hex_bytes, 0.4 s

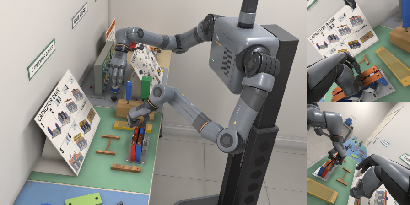R -108 812 1492, -4 98 -21, -18 -21 -96, 59, tips 17 9 124, 27 84 125, 6 84 125, -13 40 66. L -16 954 1342, 3 100 4, 100 -3 -2, 0, tips 17 -35 107, 25 -54 109, 6 -44 72, -13 -40 64. Base. Camera 1056, 3 52 85, 100 -6 0

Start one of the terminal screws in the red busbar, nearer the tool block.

80080080080080080062D800800800800800800800800800800800800800800800800800800FAF7FE81C7FA8027D17FE800800800800800800800800800
